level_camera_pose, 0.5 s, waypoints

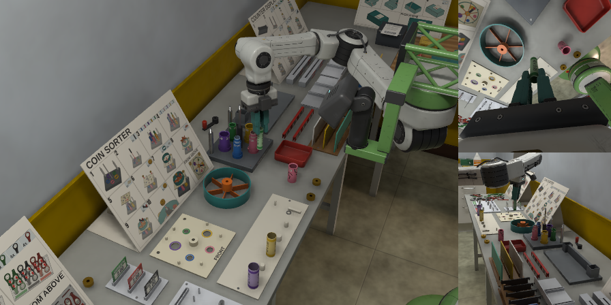R 84 877 1225, 6 99 -13, 91 0 42, 16. Base. Camera 1098, -1 62 78, 100 1 0
R521719556506599487591500542016 B500500500

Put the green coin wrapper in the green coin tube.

R505702598506599488591500542010
